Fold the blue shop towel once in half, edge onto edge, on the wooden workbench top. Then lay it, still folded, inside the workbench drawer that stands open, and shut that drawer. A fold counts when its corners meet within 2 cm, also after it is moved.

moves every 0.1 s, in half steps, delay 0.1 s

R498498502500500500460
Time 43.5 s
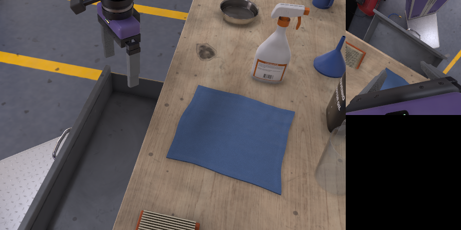C547 R476648420500600500446500584110e517598493

R509502508500500500460
R523508520500500500460
R540518536
R553524546500500500460
R563528554500500500464
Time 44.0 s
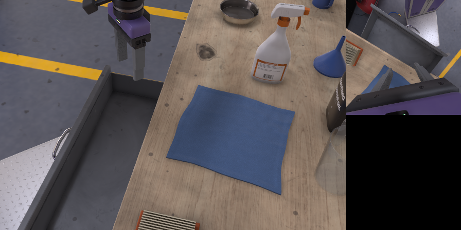C547 R483651426500600500446500584060e519600499

R571530558e508502587
R572532560e505500594
R572532562
R572534560
R572536560
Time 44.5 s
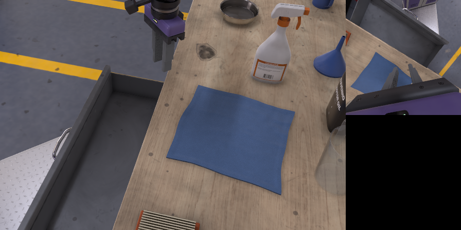C547 R505662443499600500446500584034e522607526

R568542559
R567548557500502498500
R564552552500506498500
R562558550500510498500
R556558547500512500500
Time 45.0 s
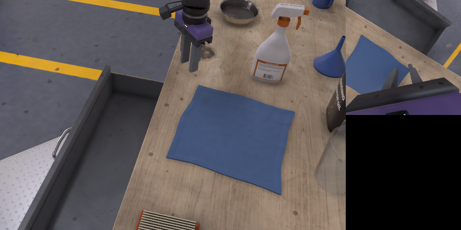C547 R523676458500600500450500587034e521618543

R547556541500512500500
R537546531500510498500
R527534521500508498500
R516520513
hold
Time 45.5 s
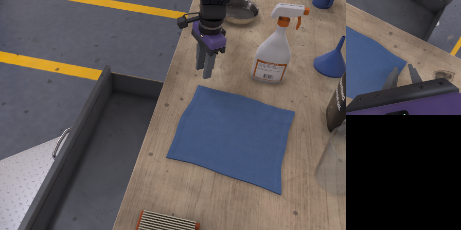C547 R533688466500600500457500590034e519626550

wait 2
R498498500
hold
R496496499
hold
R498496500
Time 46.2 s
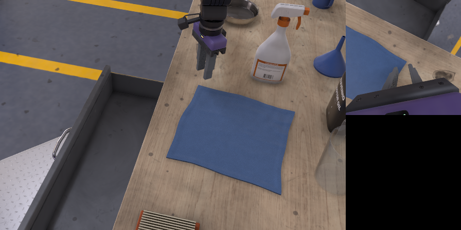C547 R533688466500600500457500590034e519625550

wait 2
R496516501
R493536503
R493546503
R493544503e497536506
R496536501e497532504
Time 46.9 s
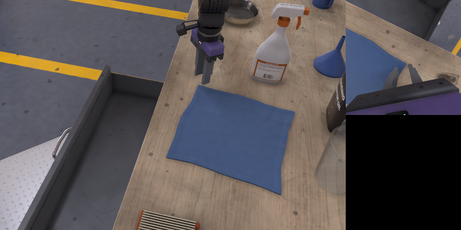C547 R532696467500600500457500590034e519631551

R496530501e498522502
R498526502e498516502
R500522502e498514500
R498512500e500506500
hold
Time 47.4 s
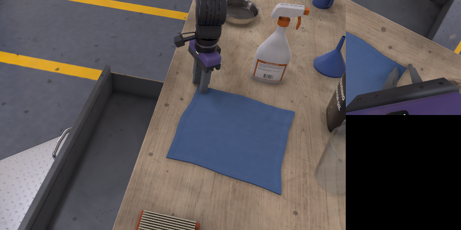C547 R531703467500600500457500590033e518635551

hold
hold
R498504500502500500466
hold
hold
hold
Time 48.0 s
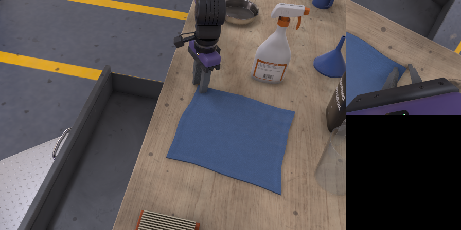C547 R531703467501600499457501590013e518635551

hold
hold
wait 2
R498484500502508500500
R497460495502514500500
R493436484500522500500
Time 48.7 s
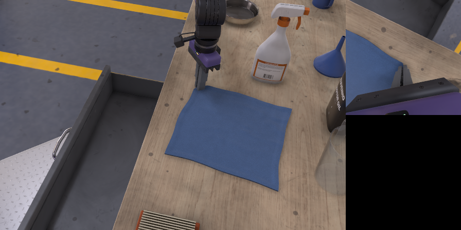C547 R531702467500600500459500591003e518634551

R489424472500530500500
R483424458500534500500
R481430448500536500500
R479440439500538500500
R478450433500538500500
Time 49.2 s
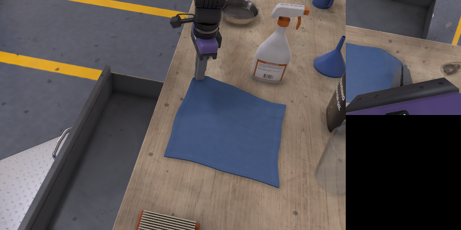C547 R528682456501600500489500599003e522621539

R475462428500536500500
R473472426500536500500
R473482424500536500500
R473490424500536500500
R473500424498538500500
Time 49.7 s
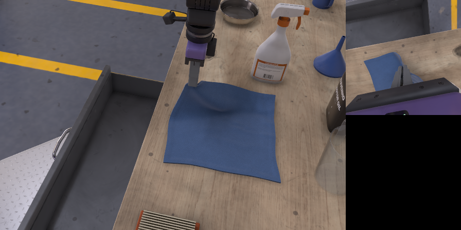C547 R521675436500600500524500597003e524617518

R475506426498538500500
R474514430500536500500
R476520433500536500500
R478526441498534500500
R482526452498530500500
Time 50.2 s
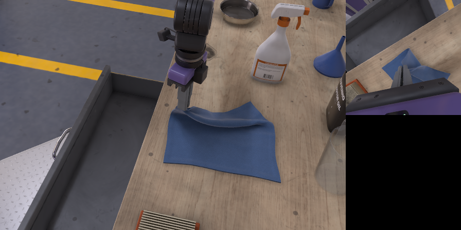C547 R515679416500600501555500583003e523620499

R486522465498524500500
R490516476498516500500
R494508489500508498500
hold
hold
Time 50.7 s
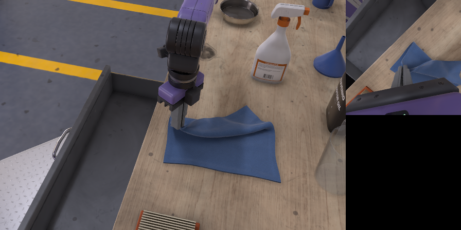C547 R512684409500600500568499573003e522622493

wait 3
R500496502
hold
R500496502
hold
hold
R492506488498504500500e498512489
R486518475498508500500e494520475
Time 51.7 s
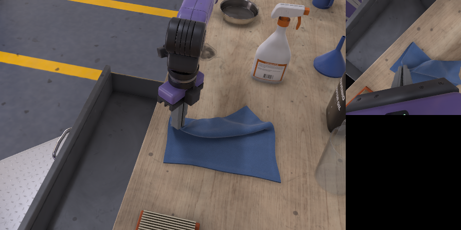C547 R512684409500600500568499573003e522622494

R482528464500510500500
R481532460500512500500
R482532464500510500500
R487530473498506500500
R489530482498504500500
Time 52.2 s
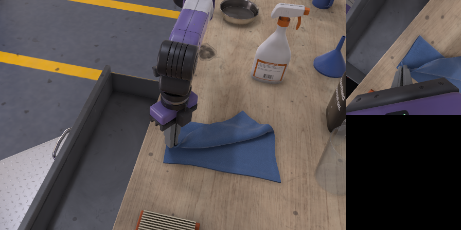C547 R508692400500600500574500567003e519627485

R492530486
R492528488500502500500
R494524491500504500500
R495512495
R498502500
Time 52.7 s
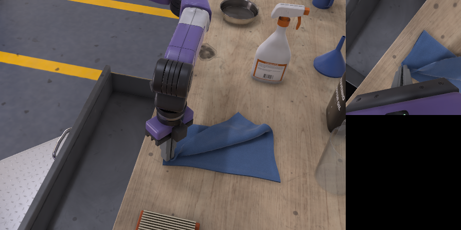C547 R506700396500600500576500565003e518632480

hold
hold
R498496502500500500531
hold
hold
hold
